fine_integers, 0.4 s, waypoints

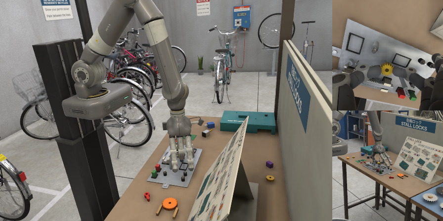R 478 8 38, 5 -7 -100, 47 -88 9, 22, tips 0 -25 158, 30 105 171, 0 20 160, -30 110 169. Base. Camera 874 -759 599, -47 80 -38, 88 47 -10
47836,820,3845,29692,7394,404,2193,0,-2501,15752,3034,10490,17095,0,2022,15989,-3034,11022,16871,0,0,0

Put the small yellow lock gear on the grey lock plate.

47836,820,2645,29690,7398,415,786,0,-2253,15650,3034,10497,17088,0,1697,15864,-3034,11429,16553,8,0,-1
